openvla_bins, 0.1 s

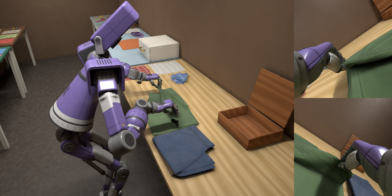R 158 85 1333, 62 58 54, 73 -68 -11, 0, tips 17 36 125, 22 50 125, 8 49 126, -12 47 122. L 90 -85 1687, 49 68 54, -82 57 2, 1, tips 14 -36 125, 22 -52 126, 4 -54 126, -12 -47 122. Base. Camera 820, -5 -87 -49

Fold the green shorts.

118 136 129 128 128 125 0 128 128 128 128 128 128 128 128 128 128 128 128 126 131 129 129 131 123 0 128 128 128 128 128 128 128 128 128 128 128 128 128 128 128
